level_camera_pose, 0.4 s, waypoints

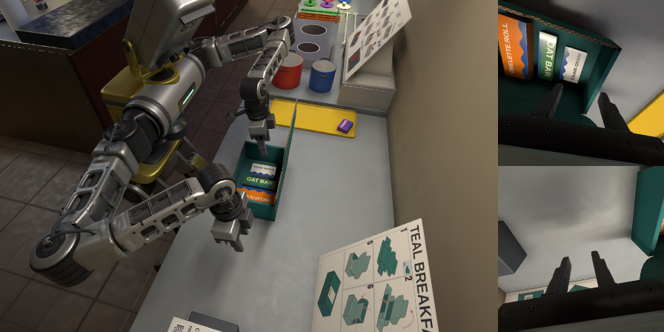R -20 627 327, 20 98 -5, 25 0 97, 36. L 52 643 670, 21 98 -4, 17 0 98, 61. Base. Camera 753, 0 74 67, 100 0 0
R495657332520598495525500597036 L513661418521598496517500598061 B500500500

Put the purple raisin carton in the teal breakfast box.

L525660452520598505478500598061
